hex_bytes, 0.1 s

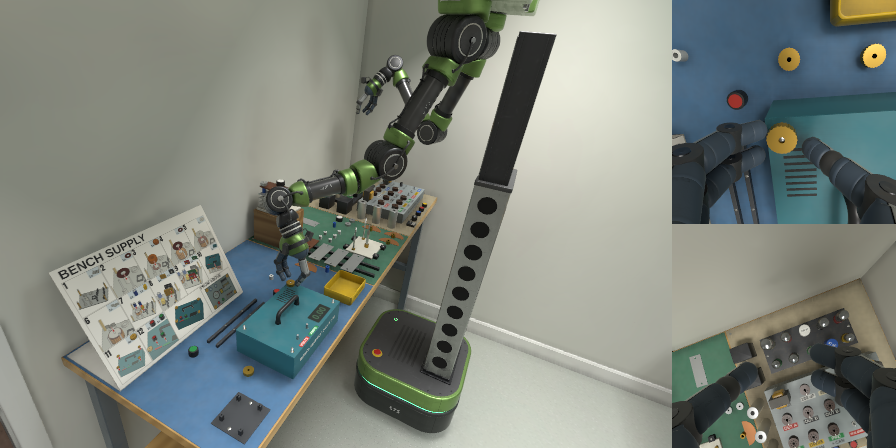R 153 313 1775, -31 93 21, 67 6 74, 42, tips 0 -30 145, 12 29 147, -12 29 146. L -72 649 889, -3 100 2, 80 4 -60, 28, tips 0 23 146, 12 -22 146, -12 -22 147. Base. Camera 1556, 4 46 89, 100 -9 0

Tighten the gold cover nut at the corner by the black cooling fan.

800800800800800800AB880080080080080080080080080080280081F800800800C72800800800800800800800800800800800800
